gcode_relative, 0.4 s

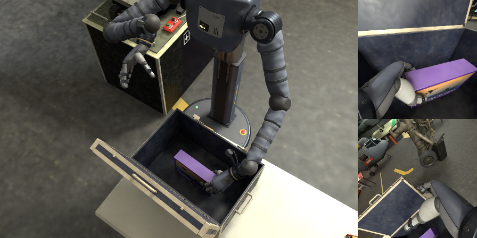R 540 -61 632, 57 70 -42, 66 -70 -28, 96, tips 15 -12 123, 21 106 124, 4 106 125, -13 107 122, -28 104 102. L 559 281 144, -5 -61 -79, -99 10 -1, 61, tips 16 -9 125, 22 -84 125, 5 -84 125, -12 -85 122, -27 -83 109. Camera 1072 543 1625, -41 -32 -85, -57 82 -4

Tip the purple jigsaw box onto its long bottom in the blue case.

T1 G91 G1 X-0.1 Y-0.2 Z0.0
T2 G91 G1 X-4.7 Y0.2 Z59.0 A1.5 B-4.6 C0.5 S96.0
T2 M100 (thumb) 0.0 16.3 -1.7
T2 M100 (index) -0.6 -17.1 -0.9
T2 M100 (middle) -1.0 -18.2 0.2
T2 M100 (ring) -1.1 -18.1 0.3
T2 M100 (little) -0.2 -13.5 -5.3
